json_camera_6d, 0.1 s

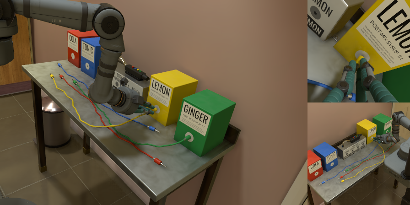R -15 32 1082, 56 23 80, 48 -87 -9, 12. Camera 605, 15 -87 -47
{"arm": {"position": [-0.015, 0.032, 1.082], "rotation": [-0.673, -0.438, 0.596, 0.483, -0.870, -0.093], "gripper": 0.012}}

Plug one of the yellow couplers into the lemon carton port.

{"arm": {"position": [0.005, 0.020, 1.100], "rotation": [-0.688, -0.423, 0.590, 0.442, -0.889, -0.122], "gripper": 0.009}}
